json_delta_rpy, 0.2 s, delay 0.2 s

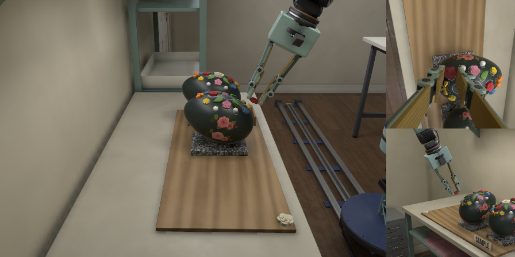R 805 410 1090, 42 -6 -91, 89 -17 42, 27. Base. Camera 966 1412 1446, 3 -90 -43, -100 -3 -1

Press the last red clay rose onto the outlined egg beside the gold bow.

{"arm": {"position": {"x": 9.1, "y": -15.8, "z": -8.3}, "rotation": {"roll": -0.1, "pitch": -1.2, "yaw": 0.4}, "grip": 0.12}}
